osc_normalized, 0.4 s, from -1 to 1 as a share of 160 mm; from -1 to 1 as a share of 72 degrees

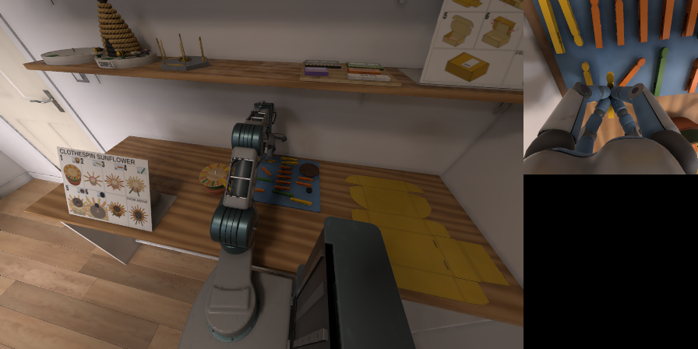R 96 -661 80, 0 0 -100, 79 61 0, 9, tips 0 -14 158, 13 0 159, 0 13 158, -14 0 158. Base. Head -78 44. Camera -43 82 675, 15 -70 -69, -98 -21 0

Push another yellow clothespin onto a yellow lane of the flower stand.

[0.439, 0.308, 0.245, -0.002, 0.001, -0.461, 1.00, 0.000, 0.000, 0.000, 0.000, 0.000, 0.000, 0.000, 0.000, 0.000, 0.000, 0.000, 0.000, 0.000, 0.000, 0.000, 0.000, 0.000]
